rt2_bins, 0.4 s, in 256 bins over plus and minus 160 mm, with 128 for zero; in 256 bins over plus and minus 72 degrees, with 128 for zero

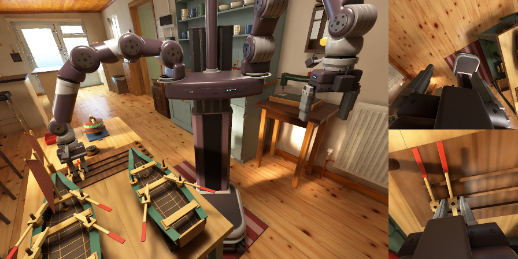R 293 -600 33, 0 0 -100, -65 76 0, 32. L 404 286 310, 0 0 -100, 0 -100 0, 94. Base. Camera 872 -42 519, -89 -7 -46, -4 100 -6

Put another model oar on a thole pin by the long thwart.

0 128 128 128 128 128 128 213 128 128 128 128 128 128 0 128 128 128
